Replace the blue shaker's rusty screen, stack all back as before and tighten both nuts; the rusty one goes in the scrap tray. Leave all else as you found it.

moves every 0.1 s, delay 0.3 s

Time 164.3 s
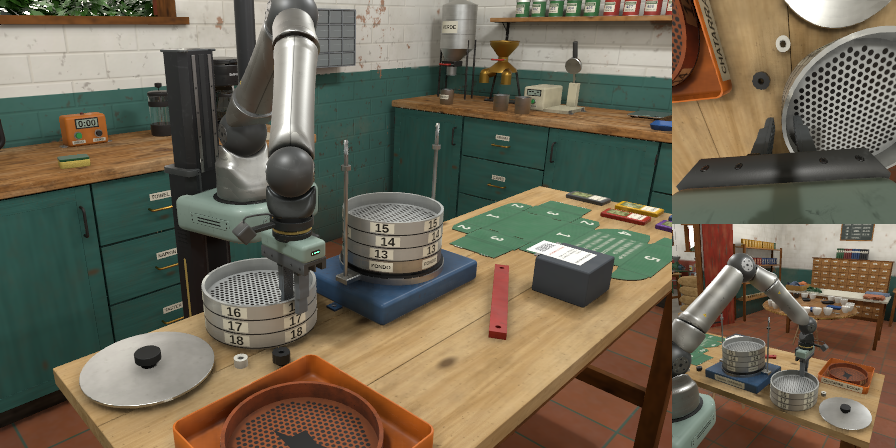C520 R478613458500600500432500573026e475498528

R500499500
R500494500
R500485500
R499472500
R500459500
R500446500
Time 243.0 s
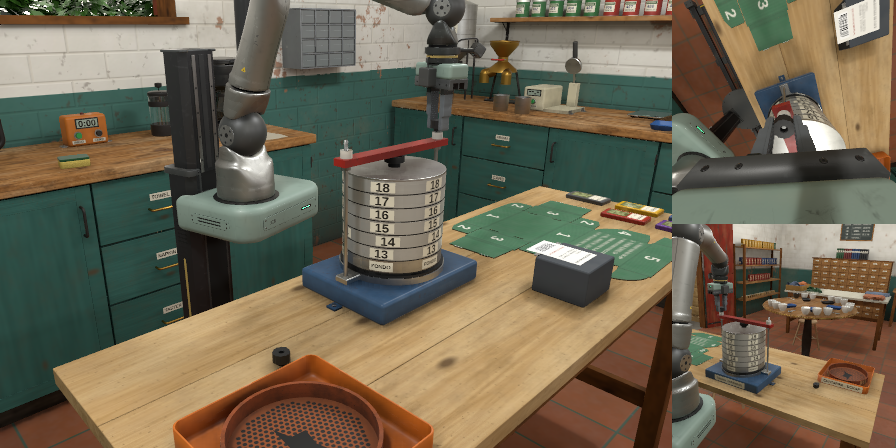C520 R549552539500600500540500408026e467473571

R500500501500555501500
R500500501500556501500
R500500501500556501500
R500500501500555501500
R500500501500555501500
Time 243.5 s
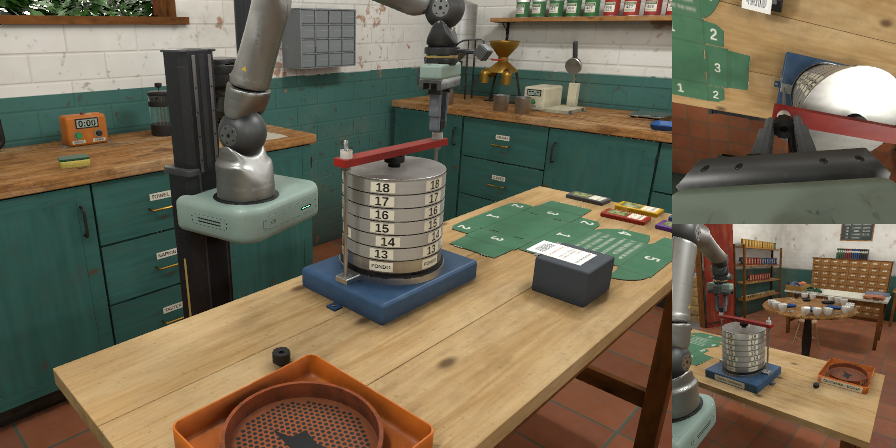C520 R549552539501600500440501420026e467473573

R500500501500556501500
R500500501500556501500
R500500501500555501500
R500500501500555501500
R500500501500556501500
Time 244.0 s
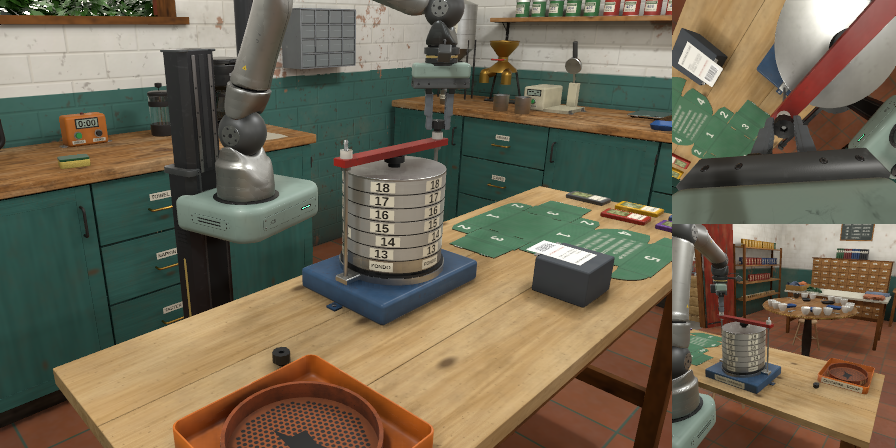C520 R549552539501600500401501514026e468472575

R500500501501555500500
R500500501501555500500
R500500501501552500500
R500500501501532500500
R500500501501511500500
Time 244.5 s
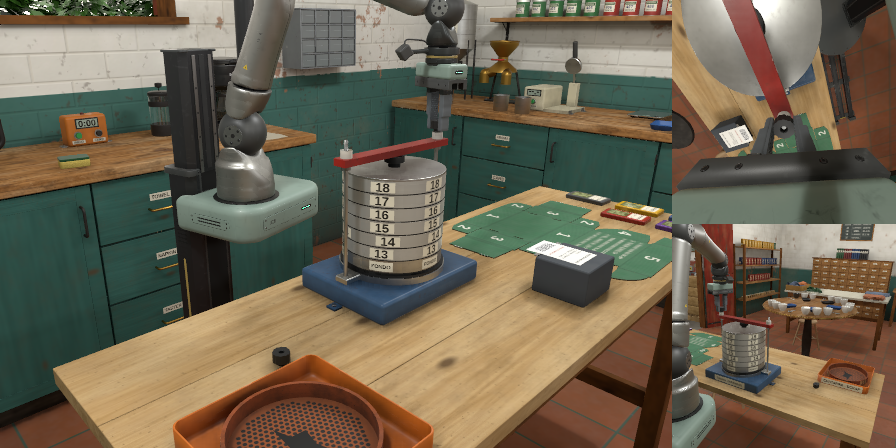C520 R549552539500600500463501593026e469473577

hold
hold
R500500501501496500511
R500500501501489500500
R500500500500470500500
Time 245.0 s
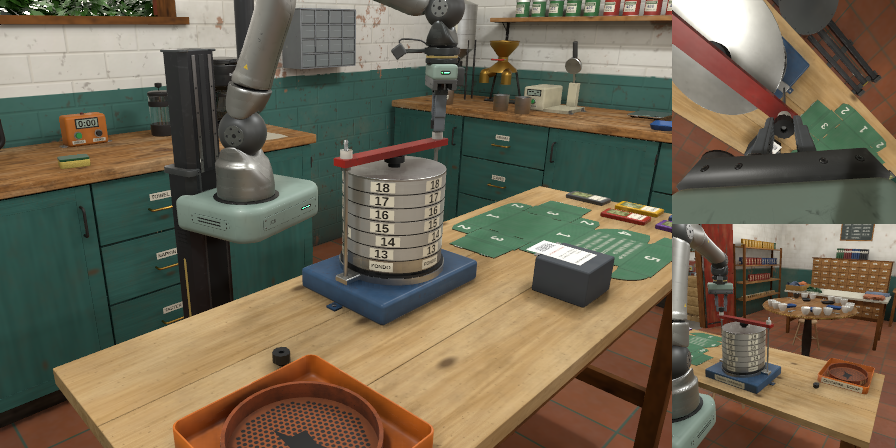C520 R549552539500600500502500600026e470473578

R500500499500452500500
R500500500500443500500
R500500499501441500500
R500500500501441500500
R500500500500442500500
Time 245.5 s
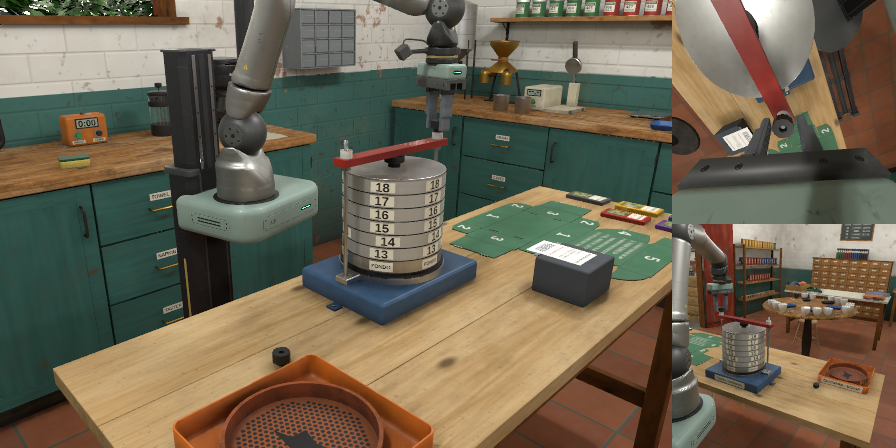C520 R549552539500600500450500587037e469473577

R500500500500441500500
R500500500500441500500
R500500500500441500500
R500500500500441500500
R500500500500442500500
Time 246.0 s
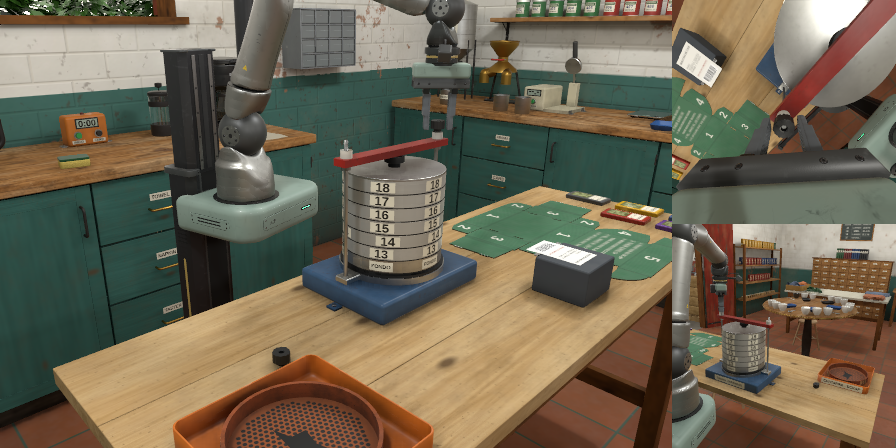C520 R549552539500600500400500492037e468473575

R500500500500442500500
R500500500500441500500
R500500500500441500500
R500500500500441500500
R500500500500441500500
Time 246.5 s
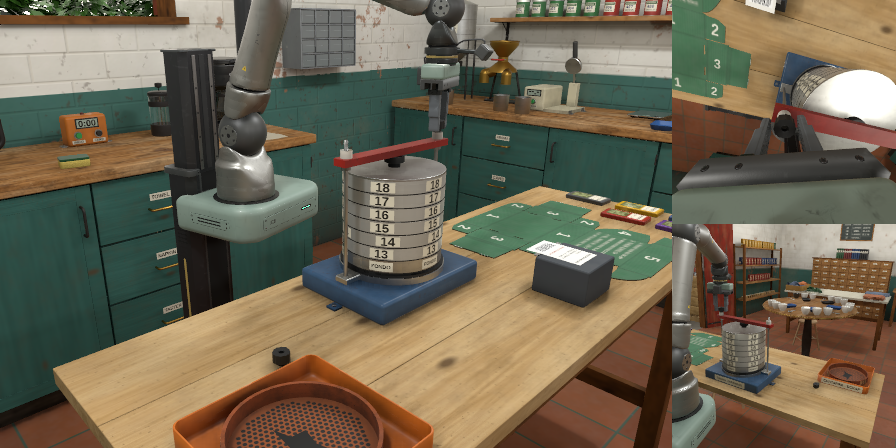C520 R549552539500600500463500407037e467473573

R500501500500442500500
R500500500500442500500
R500500500500441500500
R500500500500441500500
R500500500500441500500
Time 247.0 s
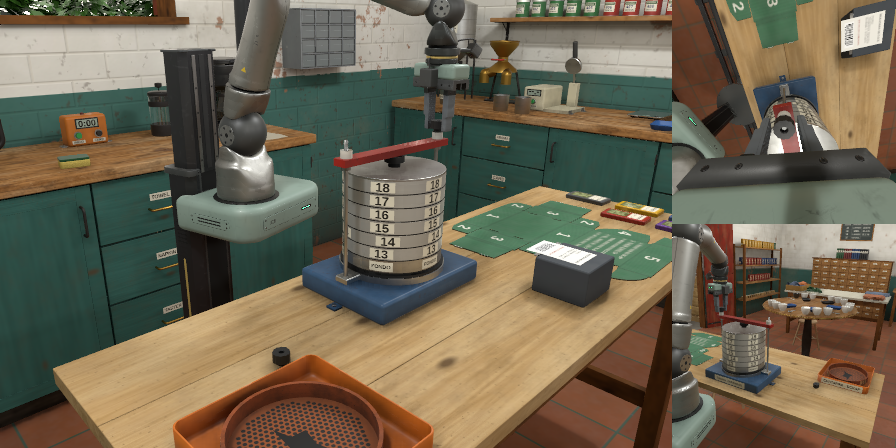C520 R549553539500600500568500426037e467473571

R500500500500441500500
R500500500500441500500
R500500500500445500500
R500500500500463500500
R500500500500483500463
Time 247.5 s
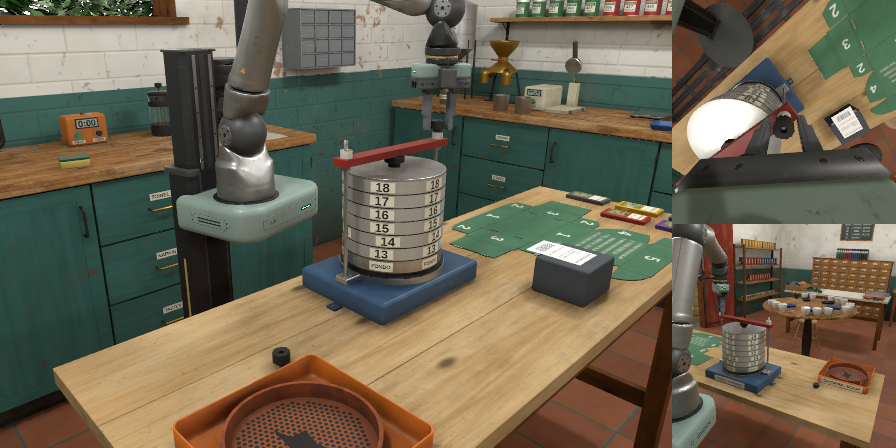C520 R549552539500600500596500530037e466473568

R500500500500494500500
hold
hold
R501500500500504500500
R501500500500524500500
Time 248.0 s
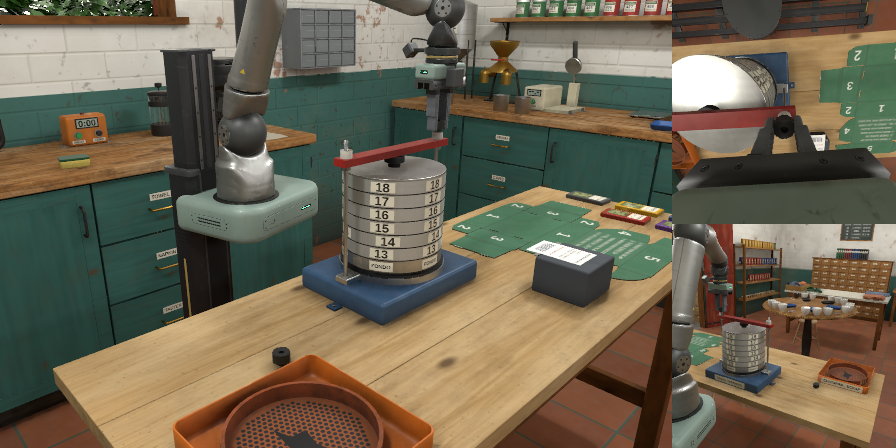C520 R549552539500600500571500570026e465473567

R501500500500545500500
R501500500500554500500
R501500500500556500500
R500500500500556500500
R500500500500556500500
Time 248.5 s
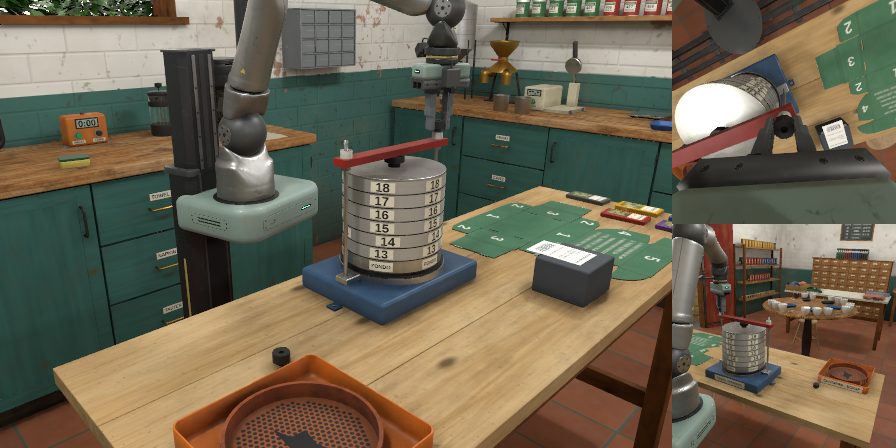C520 R549552539500600500595500532026e466473568

R500500500500556500500
R500500500499556500500
R500500500499555500500
R500500500499555500500
R500500500499556500500
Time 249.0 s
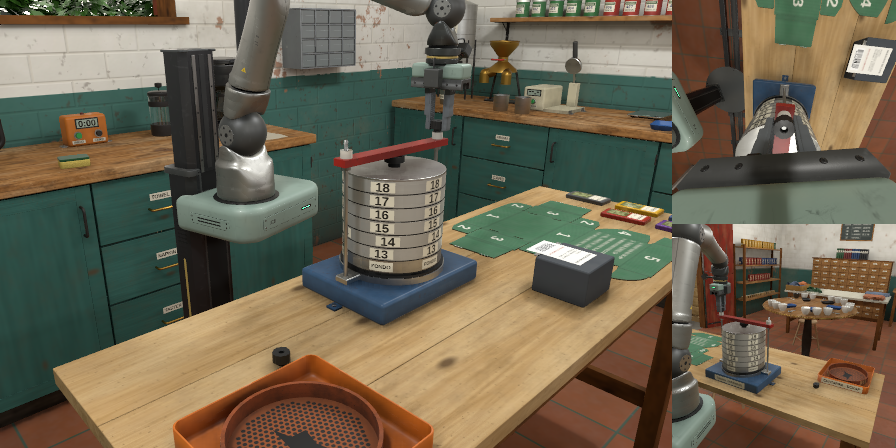C520 R549552539500600500574500433026e467473570

R500500500499556500500
R500500500499555501500
R500500501500555501500
R500500501500555501500
R500500501500555501500
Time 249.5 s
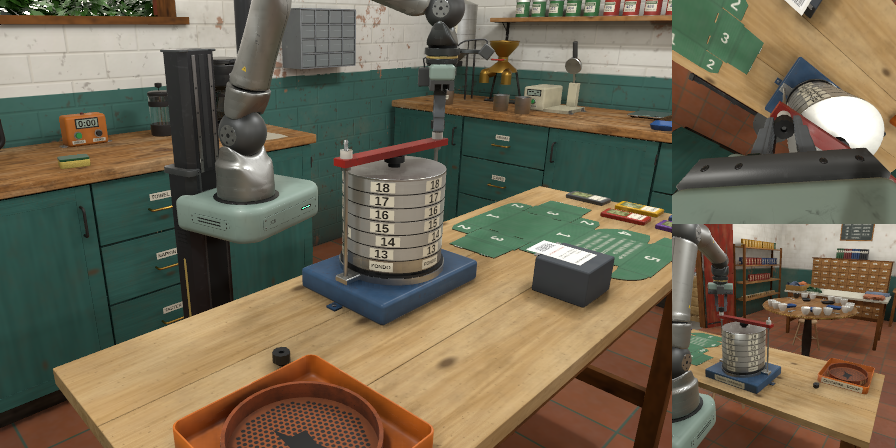C520 R549552539500600500477500403026e467473572

R500500501500556501500
R500500501500555501500
R500500501500555501500
R500500501500556501500
R500500501500556501500
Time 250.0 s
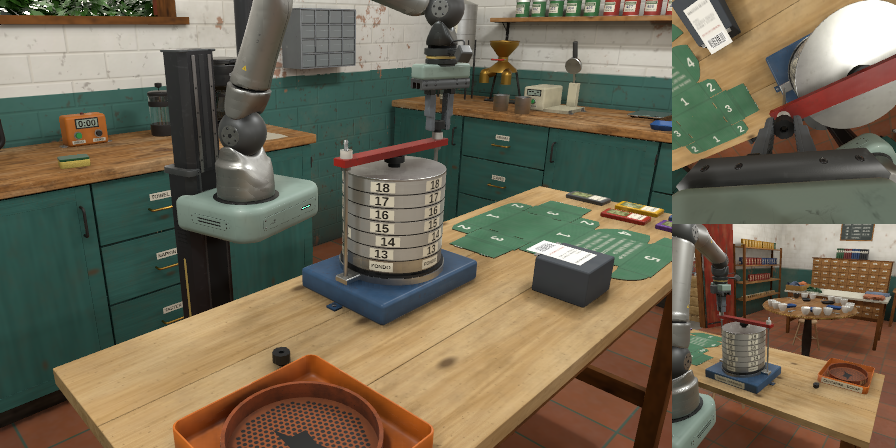C520 R549553539501600500404501472026e468473575

R500500501500555501500
R500500501501555501500
R501500501501555500500
R501500501500556500500
R501500501500552500500
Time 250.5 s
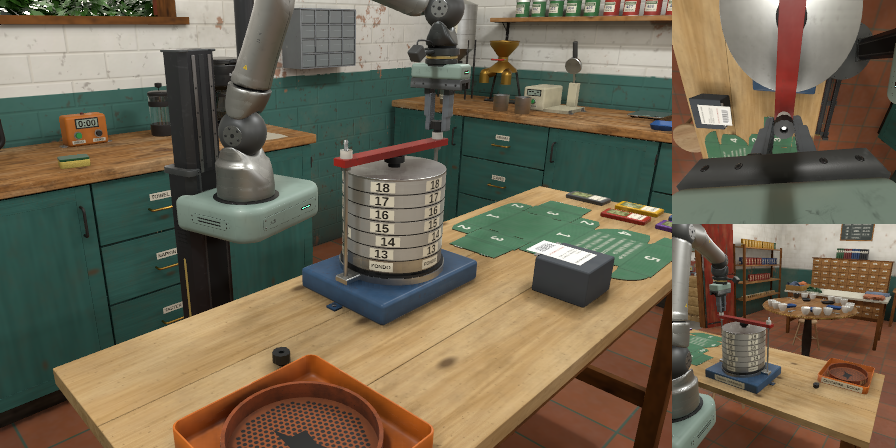C520 R549553539500600500428501569026e469473577

R501500501501532500500
hold
hold
hold
R501500501500497500511
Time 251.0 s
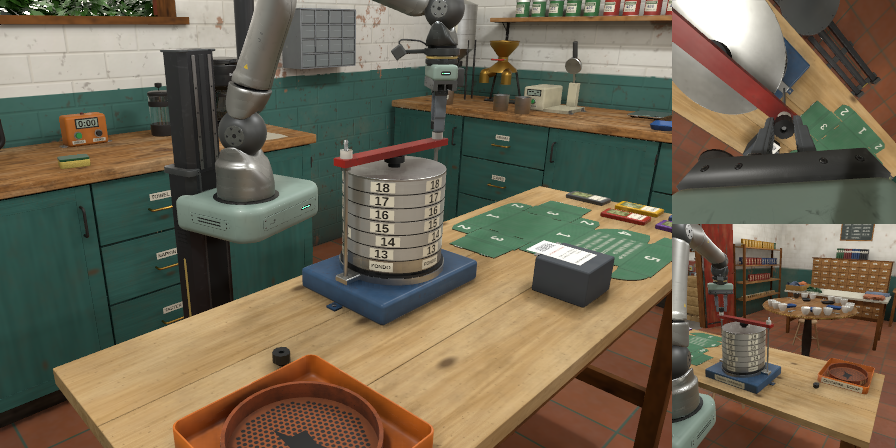C520 R549553539500600500501500600026e470473579

R501500501500490500500
R500500500501470500500
R499500499501451500500
R500500500500443500500
R500500500500441500500
R500500499500441500500
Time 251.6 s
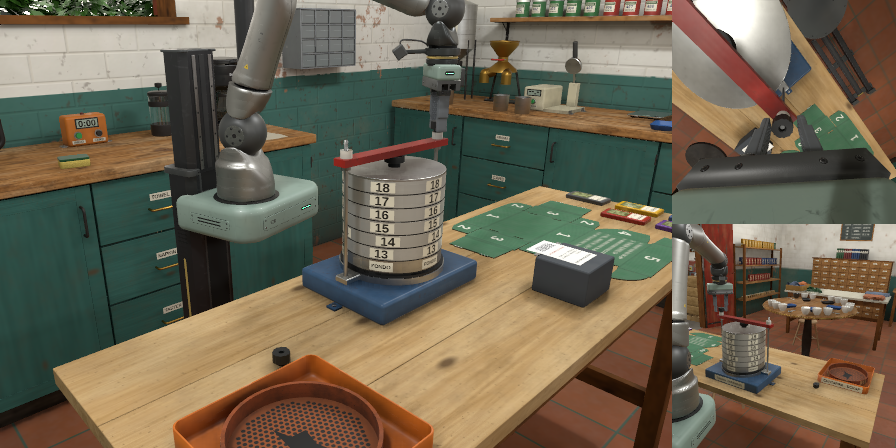C520 R549553539500600500480500598037e470473578

R500500500500441500500
R500500501500441500500
R500500500500442500500
R500500499500442500500
R500500500500441501500
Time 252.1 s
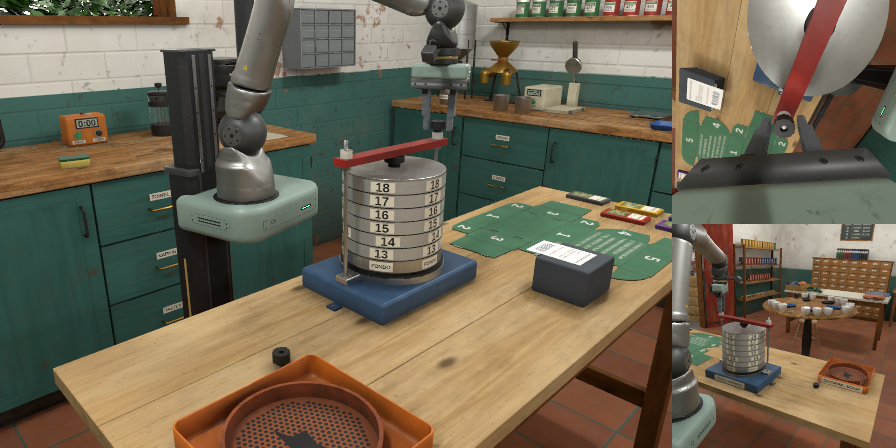C520 R549553539500600500403500525037e469473576

R500501500500441501500
R500501500501441500500
R500500500501441500500
R500500500500441500500
R500500500500442500500
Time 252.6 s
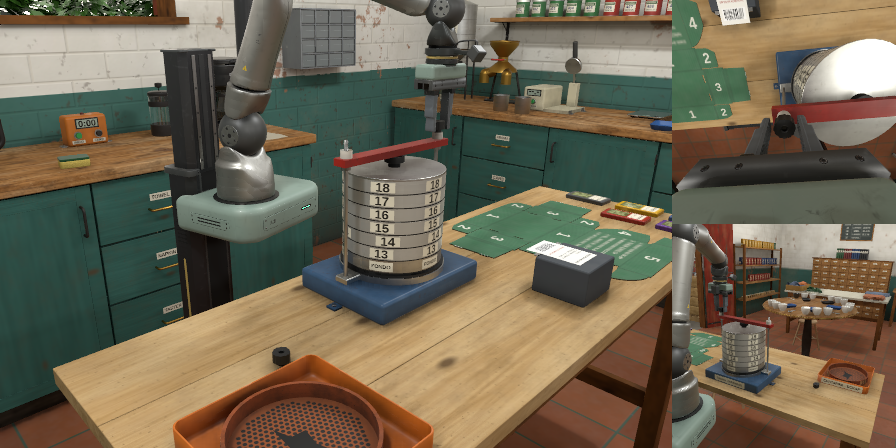C520 R549553539500600500435500424037e468473574

R500500500500442500500
R500500500500441500500
R500500500500441500500
R500500500500441500500
R500500500500441500500e496501492
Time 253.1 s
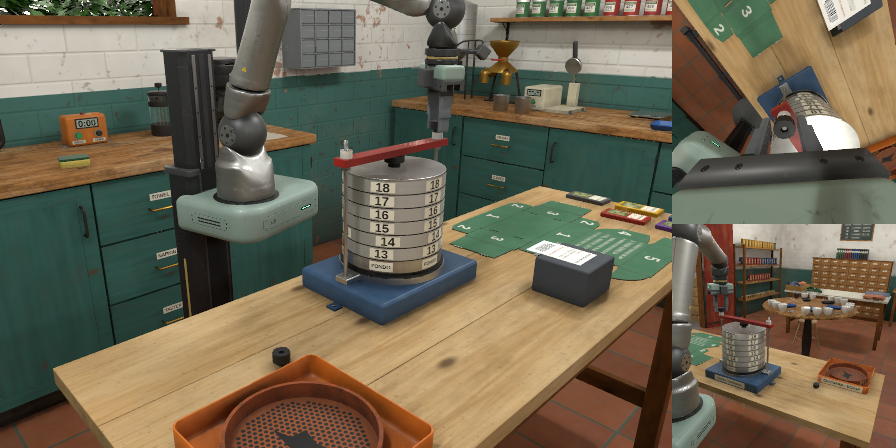C520 R549553539500600500540500408037e467473571

R500500500500441500500
R500500499501442500500
R500500500501442500500
R500500500500445500500
R500500501500463499500
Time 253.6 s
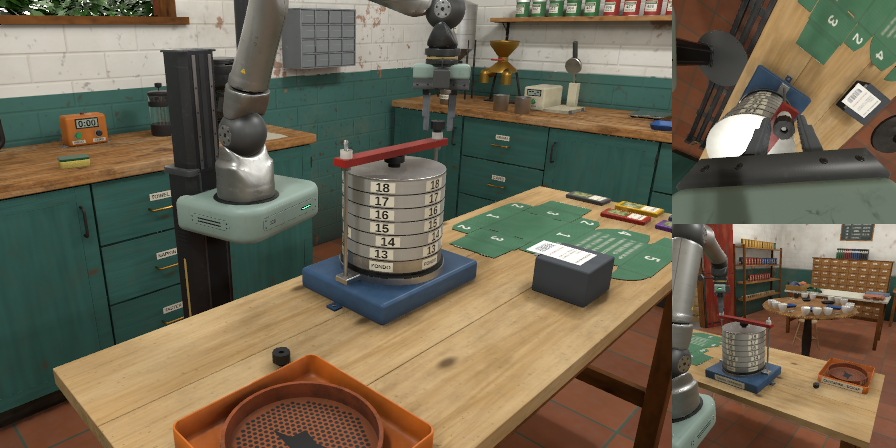C520 R549553539500600500600500497037e466473568

R500500500500483500463
R500500500500494500500
hold
hold
hold
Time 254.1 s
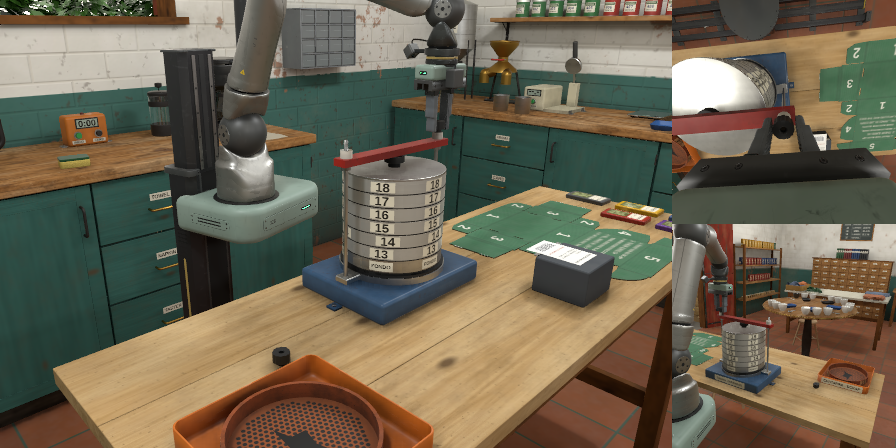C520 R549553539500600500573500569026e465473566

hold
R501500500500524500500
R501500500500548500500
R501500500500556500500
R501500500500557500500
R500500500500557500500
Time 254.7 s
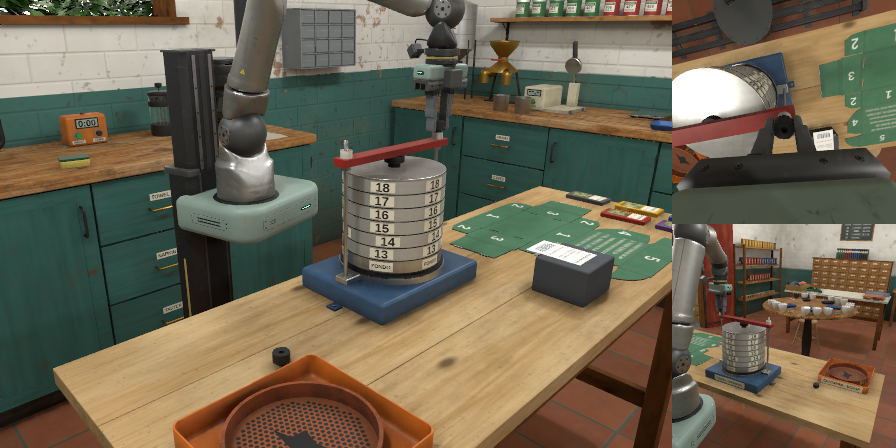C520 R549553539500600500586500550026e465473566

R500500500500556500500
R500500500500556500500
R500500500500556500500
R500500500500556500500
R500500500500557501500
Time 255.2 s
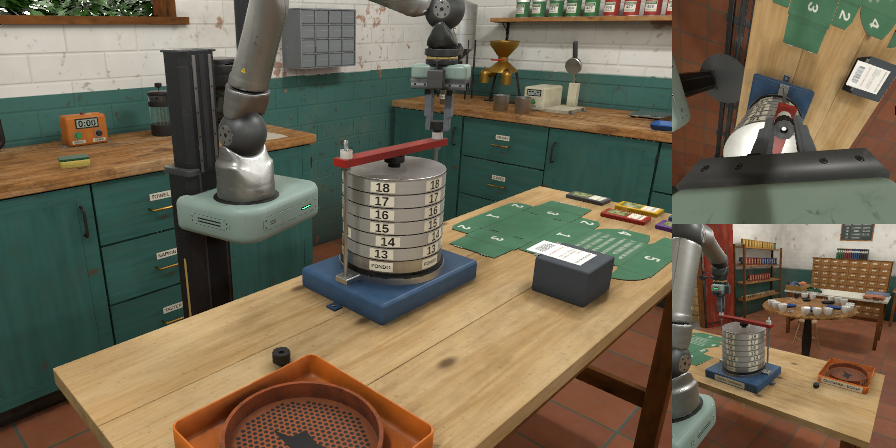C520 R549553539500600500585500448026e466473569

R500500500500557501500
R499500500500556500500
R499500501500556500500
R499500501500556501500
R500500501500556501500
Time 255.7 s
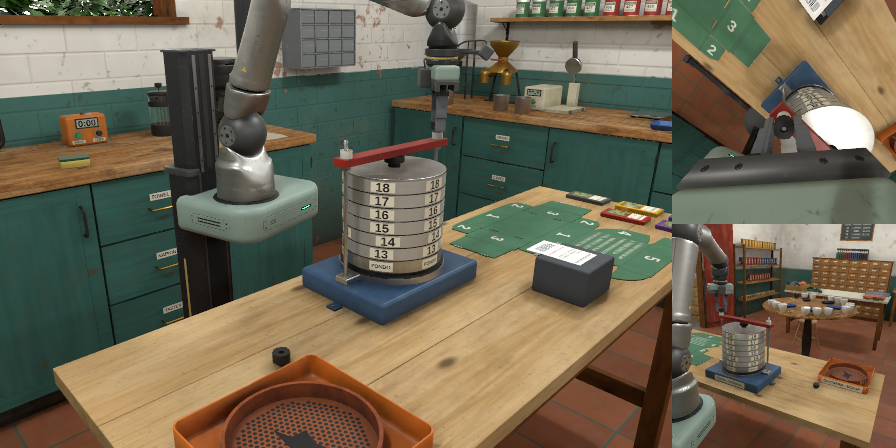C520 R549553539500600500495500400026e467473572

R500500501500556501500
R500500501500556501500
R500500501500557501500
R500500501500557500500
R500500501500555500500
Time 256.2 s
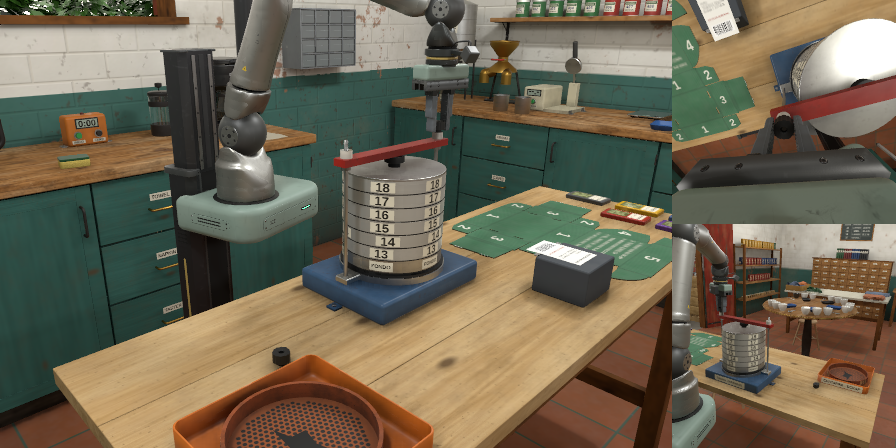C520 R549553539500600500410500457026e468473574

R500500501500550500500
R500500501500545500500
R501500501500537500500
R501500501500528500500
R501500501500517500500
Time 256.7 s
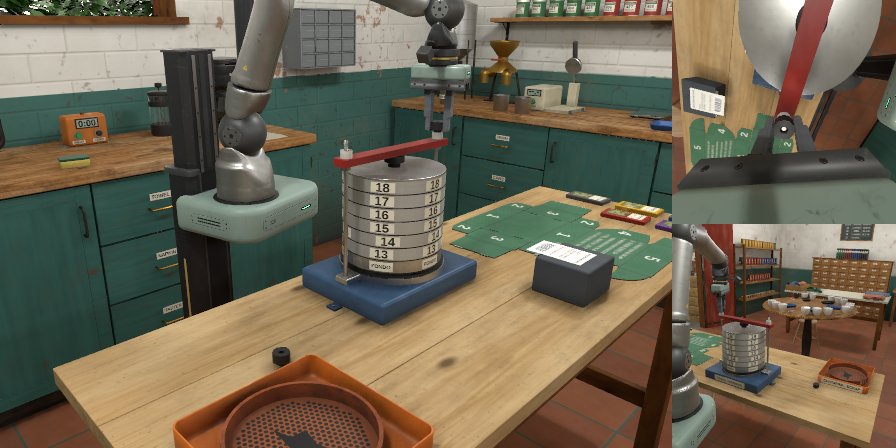C520 R549553539500600500414500552026e469473576

hold
hold
R499500500500502500519
hold
hold
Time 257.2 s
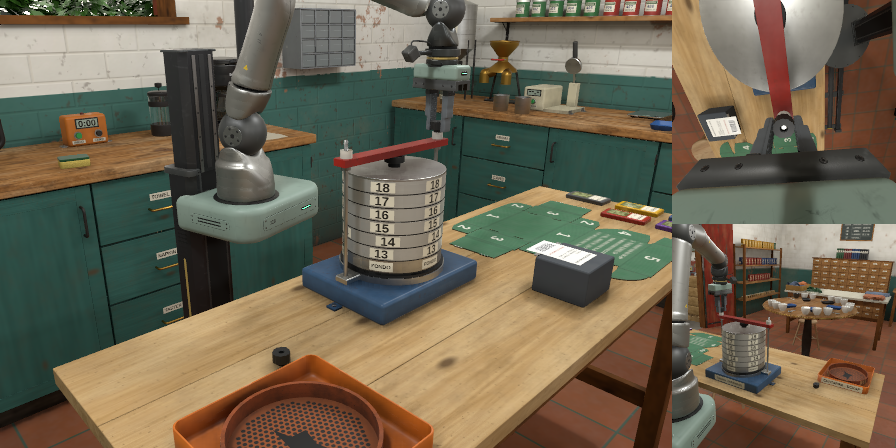C520 R549553539500600500435500576027e469473577

hold
R501499500
R500492500
R500485500
R498478498
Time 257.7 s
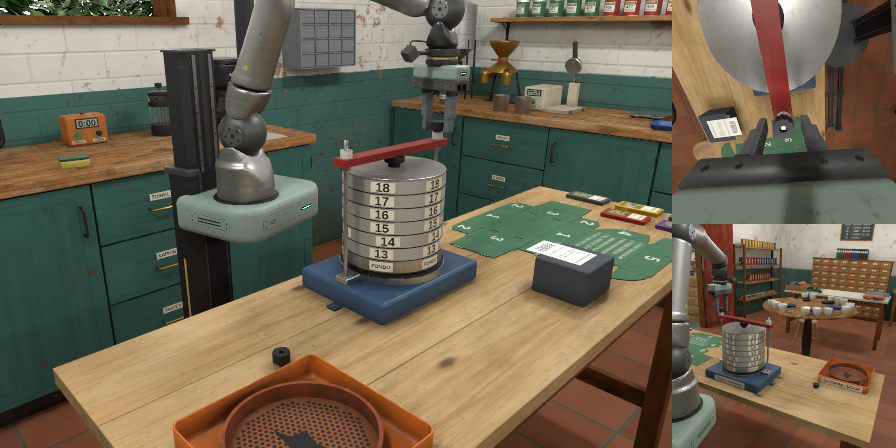C520 R549553539500600500436500577046e469473577

R496475494501497500500
R486481482501491500500
R476490469500485500500
R468495457500480500500
R462497450500476500500
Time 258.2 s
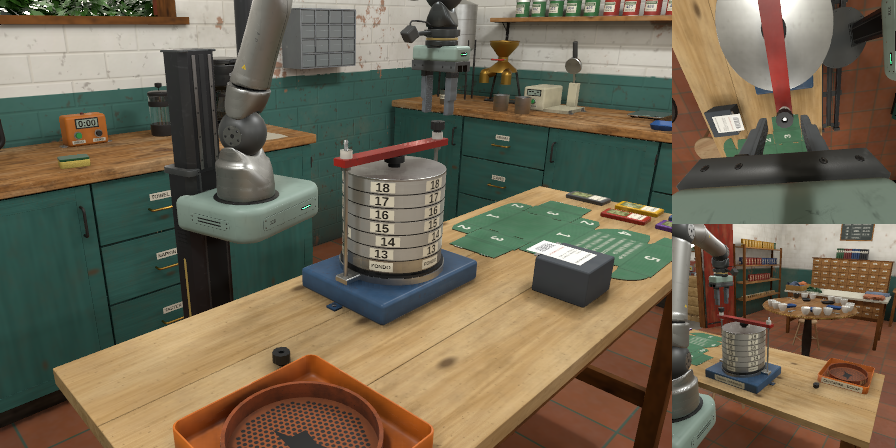C520 R547543537500600500433500575046e467472577

R460499447500474500500
R459501446500473500500
R459504446500473500500
R459506447500474501500
R460508447499474501500
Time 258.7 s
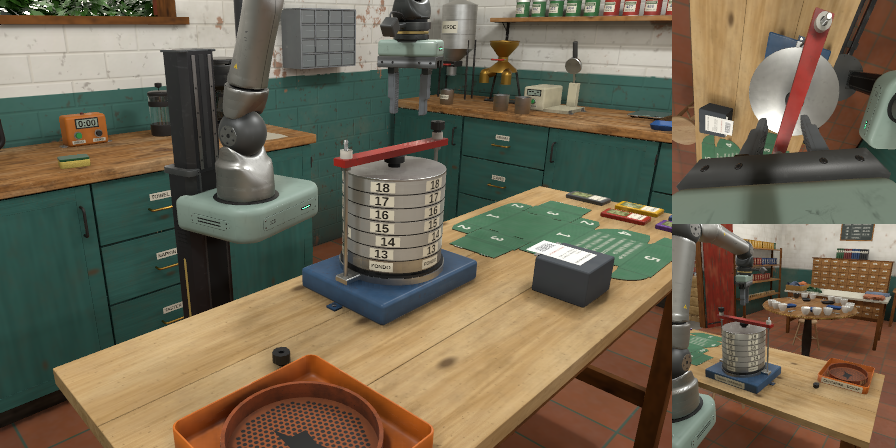C520 R528541512501600500409500541046e461471573

R461510447499474500500
R460513448500474500500
R461517448500474500500
R462522449500475500500
R462526451499476500500
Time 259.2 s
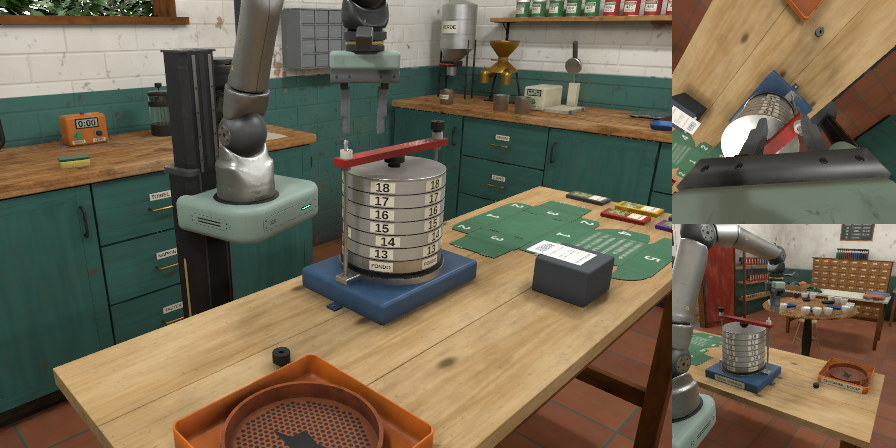C520 R505545482500600500400500492046e461473562

R465531454499477500500
R467537457500478500500
R471546462500481500500
R476553468499484500500
R484558478499489500500
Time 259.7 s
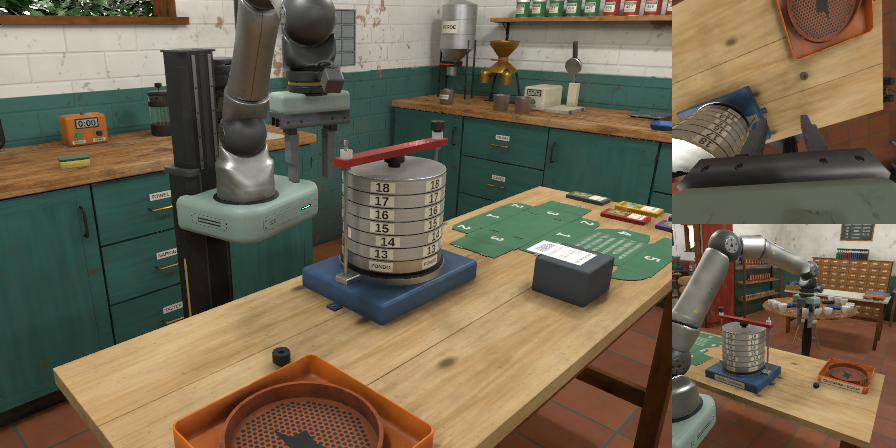C520 R484559456500600500414500449046e461481543

R490563487499493500500
R496565495
R499565499
R500561500
R500553500
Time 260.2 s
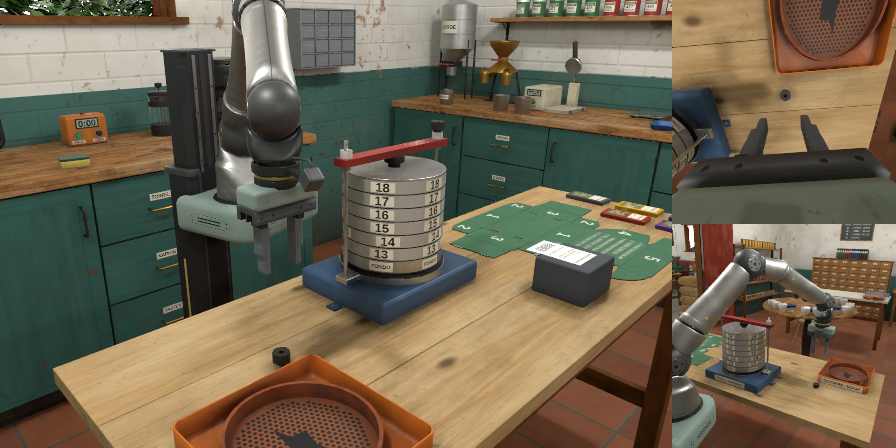C520 R474591443500600500428500431046e460494525

R501537500
R501522501
R500510501
hold
hold
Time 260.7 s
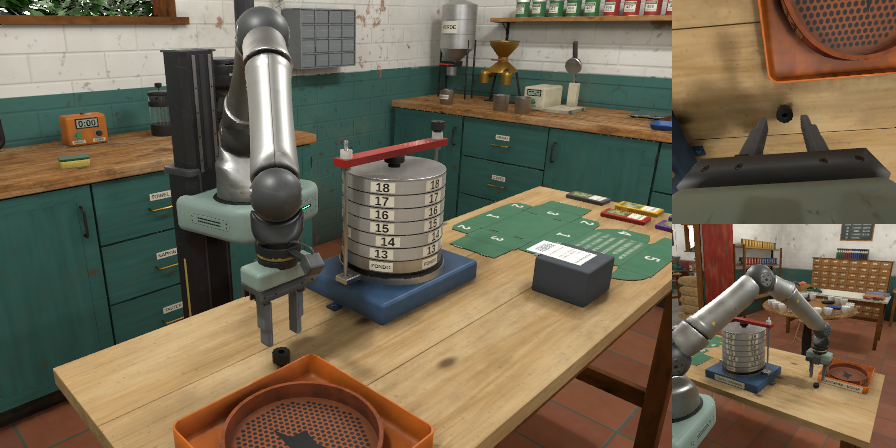C520 R474618442500600500428500431046e463506515

hold
R499508500
R498516499
R499519499
R500517500
R500511500
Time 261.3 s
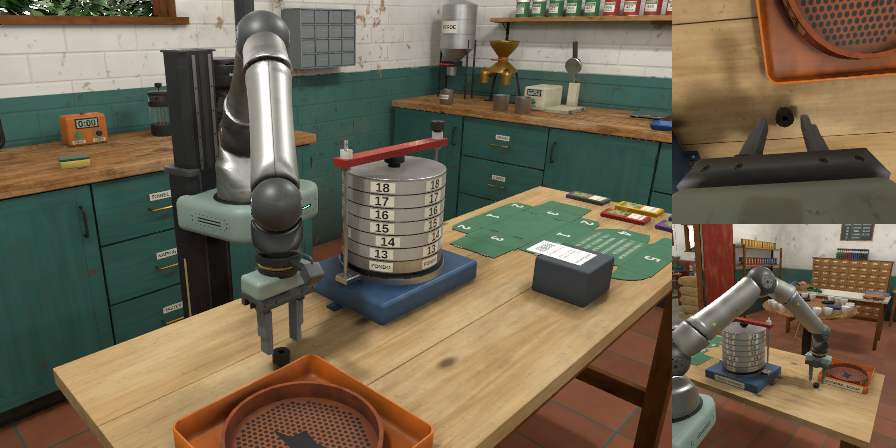C520 R474622442500600500428500431046e463508514

R499504500500500500460
R500500500500500500460
R500499500500500500466
hold
R500498500
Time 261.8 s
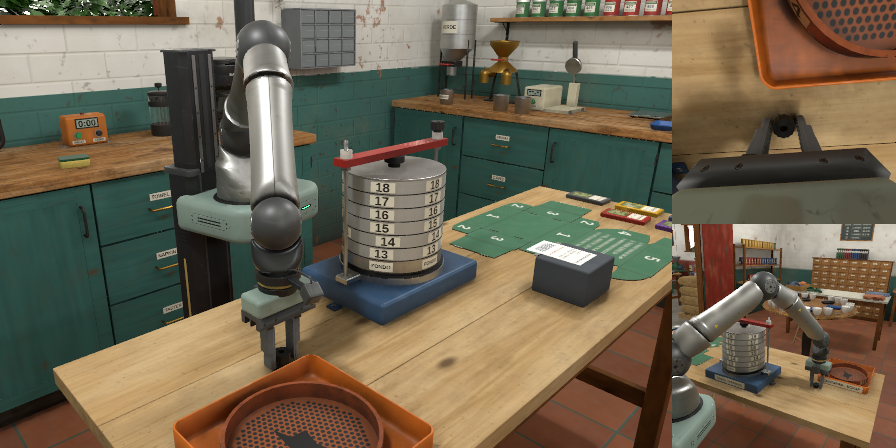C520 R474628442500600500428500431026e463512511

R500493500
R500485500
R500470500
R500456501
R501445503500497500500
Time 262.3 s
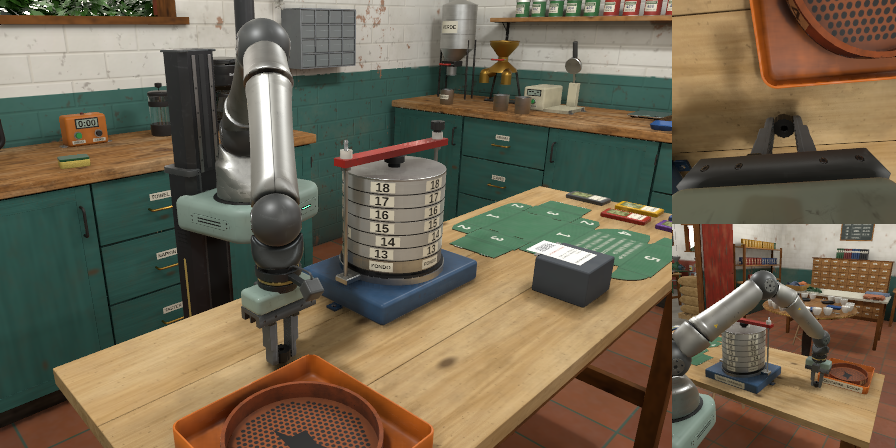C520 R474626442500600500428500431026e463511511

R503440506501494500500
R506438510501490500500
R508439514500485500500
R510441520500480500500
R513443525501475500500
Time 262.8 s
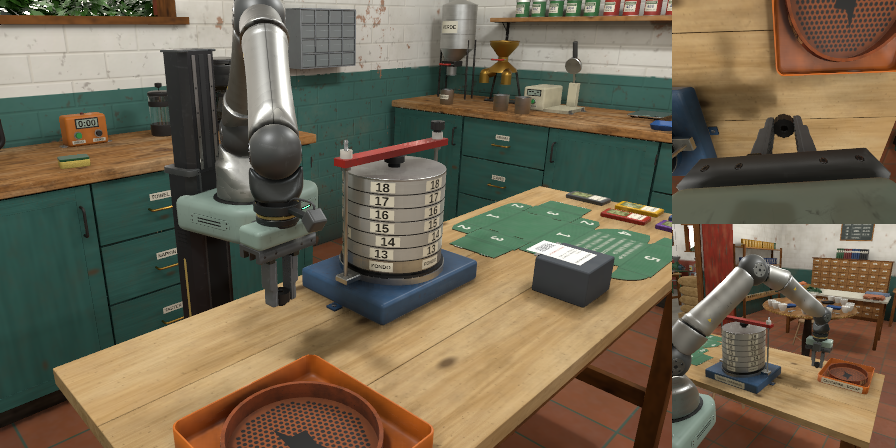C520 R475599444500600500433500426026e461498521

R515446530501470500500
R517450534500465500500
R519455538500462500500
R521459540501460500500
R521465541501459500500
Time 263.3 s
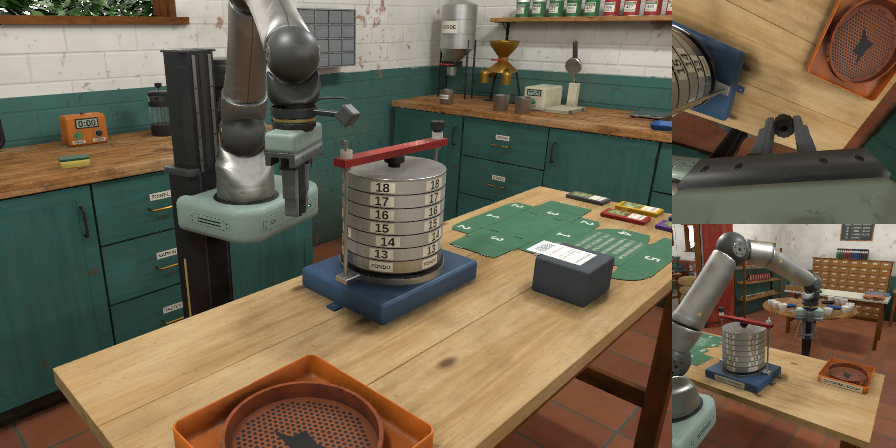C520 R482567457500600500474500404026e456483538

R521470541500458500500
R521475541500458500500
R520480540501460500500
R517487534501466500500
R513494526500473500500
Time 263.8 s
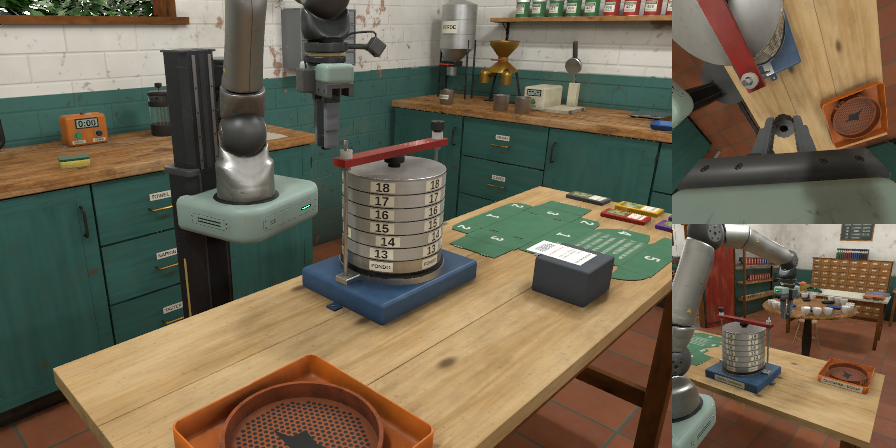C520 R493547480500600499550499413026e452473557

R508503515500484500500
R503509506501494500500
R501507501
R500503500
hold
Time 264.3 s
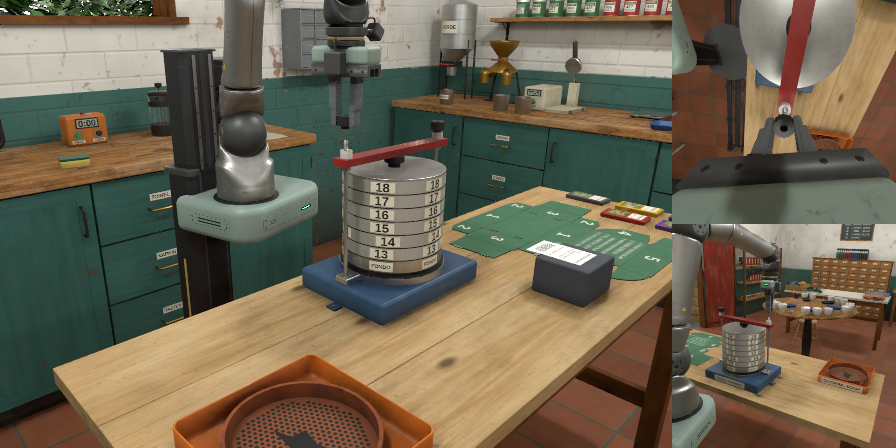C520 R500543494500600500585500447026e449470568

hold
R500503499
R500508499
R500512499
R500512500
R500510500
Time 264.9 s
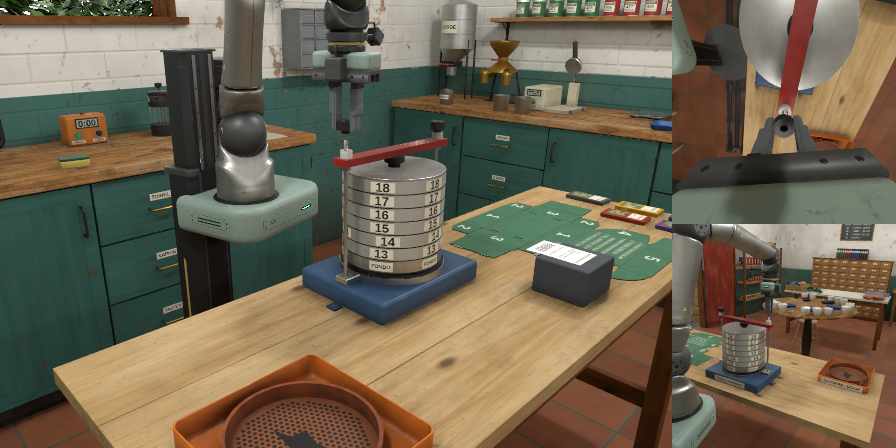C520 R500545494500600500585500447026e450470567

R500508500
R500504500
R499501499499500500500
hold
hold
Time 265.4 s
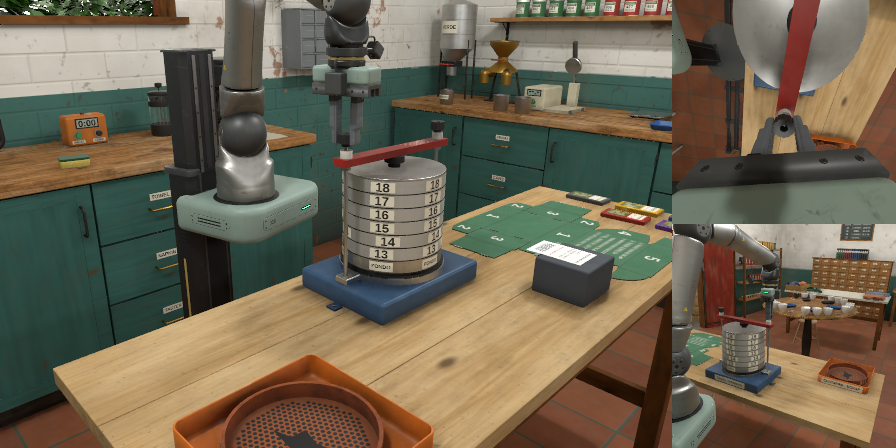C520 R500551494500600501585500447026e450470566

R500500500500524500500
R500500500500548500500
R500500500499556500500
R500500499500557500500
R500500499500557501500
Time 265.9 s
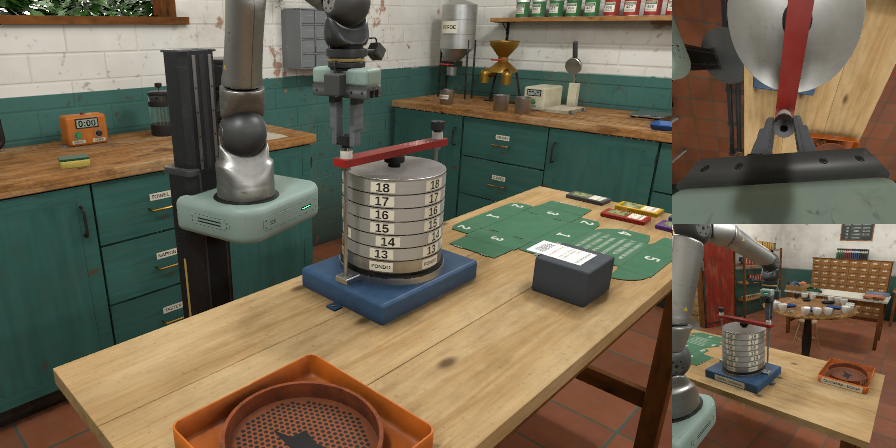C520 R500551494500600500576500435026e450470566

R500501499500557501500
R500501499500557501500
R500501500500557501500
R500501500500557501500
R500501499500557501500
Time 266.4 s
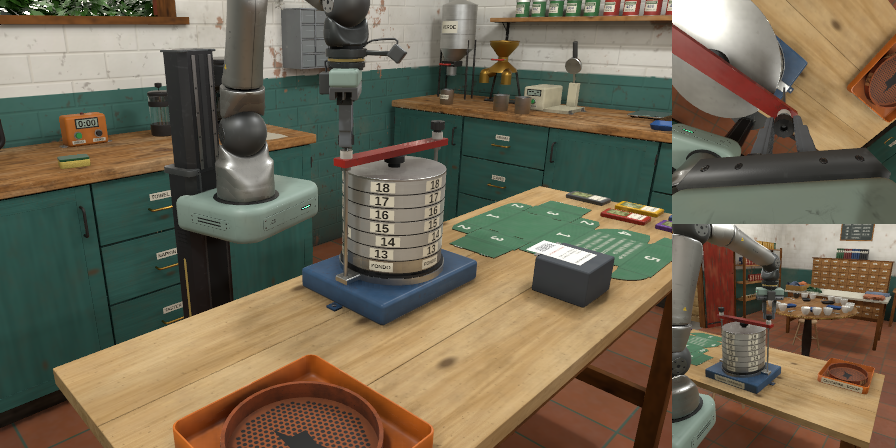C520 R500551494500600500479500402026e451470567

R500501499500557500500
R500501499500557500500
R500501500500557501500
R500501500500557500500
R500501500500557500500
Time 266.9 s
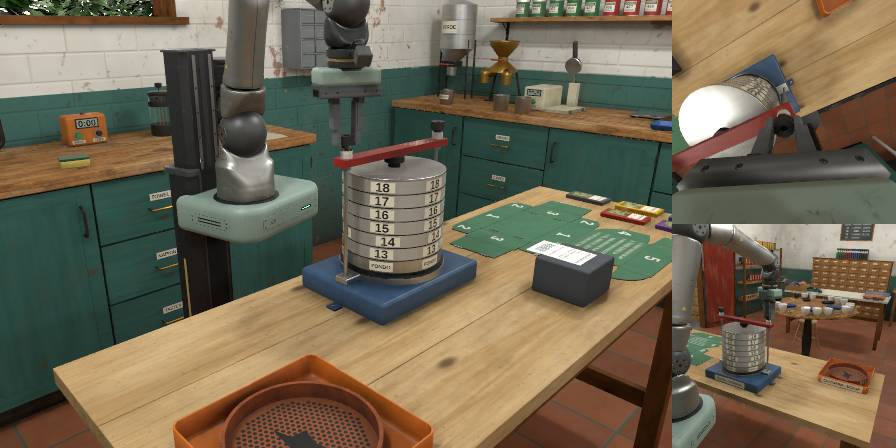C520 R500551494500600500404500473026e452470568

R500501499500557500500
R500501499500557500500
R500501500500557500500
R500501500500557500500
R500501500500557500500
